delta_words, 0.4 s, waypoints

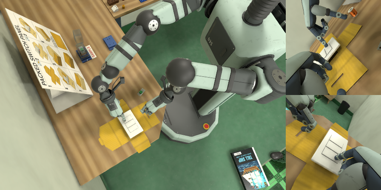R -55 908 278, 14 97 21, 37 14 -92, 61, tips 13 -11 103, 14 90 104, 5 37 62, -9 34 55. L 81 927 287, -13 99 -9, 84 15 52, 28, tips 13 -11 91, 13 -68 92, 5 -37 63, -8 -34 56. Base. Camera 947, 5 93 36, 100 -5 0

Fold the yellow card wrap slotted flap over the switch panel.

R right 2 down 9 away 1 tipaway 2 close 1t500501500i497500499m500500500r500500500 L left 1 down 19 near 3 ccw 1 open 1t500500500i500500500m500500500r500500500 B500500500
